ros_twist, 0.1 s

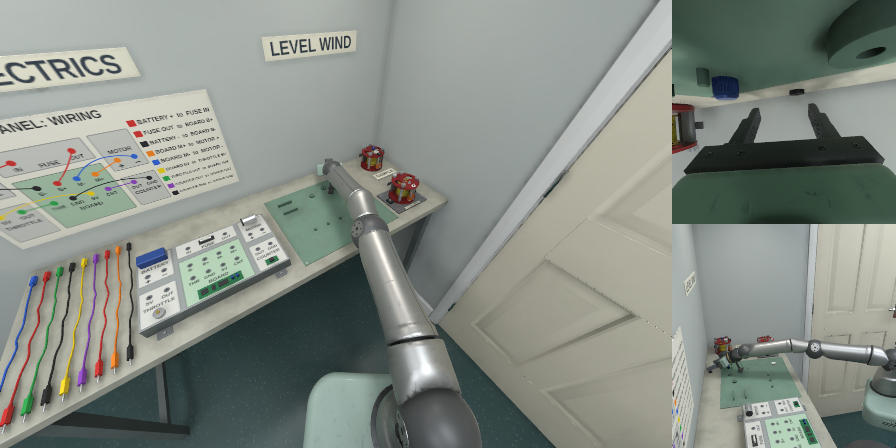R 948 231 30, 86 18 -47, -20 98 0, 69. Head 2 45. Camera 14 153 602, 70 3 -71, 4 -100 0

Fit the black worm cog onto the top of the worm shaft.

twist: {linear: {x: 0.000, y: -0.001, z: -0.027}, angular: {x: 0.00, y: 0.00, z: 0.00}}
gripper: {position: 0.069}
head: {pan: 0.00, tilt: 0.00}
